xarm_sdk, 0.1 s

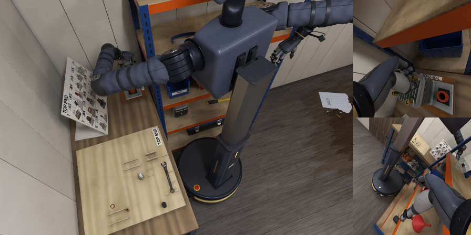R 18 -467 242, 0 0 -100, 13 99 0, 96, tips 15 -12 123, 21 106 124, 4 106 125, -13 107 122, -28 104 102. L 563 227 187, 0 1 -100, -39 92 1, 9, tips 15 -31 124, 24 -58 125, 7 -53 125, -10 -40 66, -21 -39 60. Base. Camera -430 560 1135, 47 -30 -83, -59 -81 -4
right.set_servo_cartesian([17.7, -466.7, 242.1, 179.8, -0.1, 172.4])
right.set_gripper_position(850)
right.move_thumb(15.0, -12.0, 123.1)
right.move_index(21.1, 105.7, 124.2)
right.move_middle(4.0, 106.2, 125.3)
right.move_ring(-12.5, 106.7, 121.6)
right.move_little(-28.1, 104.4, 102.2)
left.set_servo_cartesian([563.1, 227.2, 187.5, 179.6, 0.4, -157.3])
left.set_gripper_position(83)
left.move_thumb(15.2, -30.6, 124.1)
left.move_index(23.7, -57.6, 125.4)
left.move_middle(6.6, -52.5, 125.3)
left.move_ring(-10.0, -40.3, 66.1)
left.move_little(-21.5, -39.3, 59.7)
base.move(0.0, 0.0, 0.0)

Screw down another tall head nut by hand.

right.set_servo_cartesian([17.8, -466.7, 242.1, 179.8, -0.1, 172.4])
right.move_thumb(14.9, -11.9, 123.1)
right.move_index(21.1, 105.6, 124.3)
right.move_middle(3.9, 106.2, 125.3)
right.move_ring(-12.6, 106.7, 121.6)
left.set_servo_cartesian([562.5, 226.5, 187.4, 179.6, 0.4, -180.8])
left.set_gripper_position(0)
left.move_thumb(16.2, -46.6, 119.1)
left.move_index(21.7, -48.6, 122.4)
left.move_middle(5.6, -47.5, 121.3)
left.move_ring(-9.9, -40.3, 63.1)
left.move_little(-20.5, -39.3, 56.7)
